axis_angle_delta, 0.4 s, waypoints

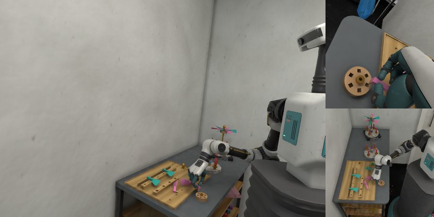R 326 -252 48, -3 0 -100, 71 70 -2, 0, tips 18 35 107, 19 56 108, 6 45 62, -10 43 56, -22 42 51. Base. Camera 471 679 545, 7 -99 -12, -99 -9 9

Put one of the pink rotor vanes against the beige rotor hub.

position: -0.1 -0.1 -0.9; rotation: 0.14 0.96 -0.26 1.9; gripper: 0.0; thumb: 0.0 0.6 -0.3; index: 0.1 -0.7 -0.4; middle: 0.0 0.0 0.0; ring: 0.0 0.0 0.0; little: 0.0 0.0 0.0
base: 0.0 0.0 0.0
